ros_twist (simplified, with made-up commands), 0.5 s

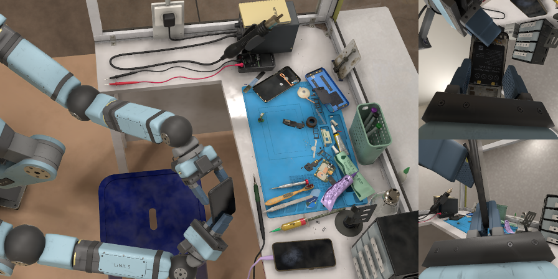R 885 -49 169, 40 76 52, 78 -58 24, 7. L 852 -18 233, 72 -53 -45, 59 80 -1, 57. Camera 921 -563 1518, -8 47 -88, 97 26 5

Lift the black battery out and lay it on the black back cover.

right_twist: {linear: {x: 0.000, y: 0.000, z: 0.000}, angular: {x: 0.00, y: 0.00, z: 0.00}}
right_gripper: {position: 0.007}
left_twist: {linear: {x: -0.008, y: 0.006, z: 0.026}, angular: {x: 0.00, y: 0.00, z: 0.00}}
left_gripper: {position: 0.054}
